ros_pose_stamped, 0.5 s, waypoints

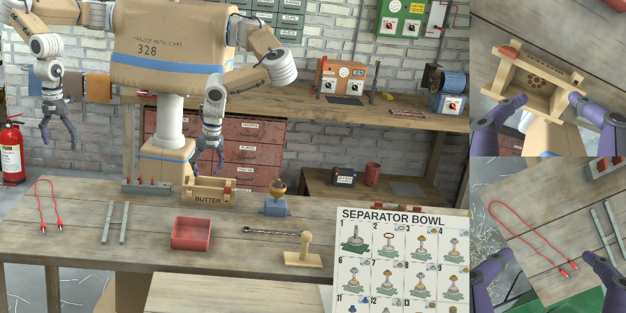R 370 -261 200, 0 10 -100, 29 95 9, 93, tips 0 -55 146, 0 55 146. L 261 199 123, -8 -6 -99, 60 -80 0, 54, tips 0 36 146, 0 -35 146. Base. Camera 1764 449 812, -92 -10 -38, -14 99 9
right_pose: {position: {x: 0.3697, y: -0.2612, z: 0.2004}, orientation: {x: -0.145, y: -0.988, z: -0.048, w: 0.009}}
right_gripper: {position: 0.0933}
right_thumb: {thumb_x: 0.0000, thumb_y: -0.0552, thumb_z: 0.1458}
right_index: {index_x: 0.0000, index_y: 0.0547, index_z: 0.1461}
left_pose: {position: {x: 0.2608, y: 0.1992, z: 0.1233}, orientation: {x: 0.947, y: 0.316, z: -0.049, w: 0.015}}
left_gripper: {position: 0.0542}
left_thumb: {thumb_x: 0.0000, thumb_y: 0.0358, thumb_z: 0.1456}
left_index: {index_x: 0.0000, index_y: -0.0350, index_z: 0.1465}
base: {forward: 0.0000, left: 0.0000, turn_left: 0.000}

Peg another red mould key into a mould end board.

right_pose: {position: {x: 0.3698, y: -0.2621, z: 0.2002}, orientation: {x: -0.145, y: -0.988, z: -0.049, w: 0.009}}
right_gripper: {position: 0.0934}
right_thumb: {thumb_x: 0.0000, thumb_y: -0.0558, thumb_z: 0.1457}
right_index: {index_x: 0.0000, index_y: 0.0548, index_z: 0.1460}
left_pose: {position: {x: 0.2413, y: 0.0606, z: 0.1196}, orientation: {x: 0.774, y: 0.631, z: -0.044, w: 0.041}}
left_gripper: {position: 0.0551}
left_thumb: {thumb_x: 0.0000, thumb_y: 0.0359, thumb_z: 0.1455}
left_index: {index_x: 0.0000, index_y: -0.0352, index_z: 0.1464}
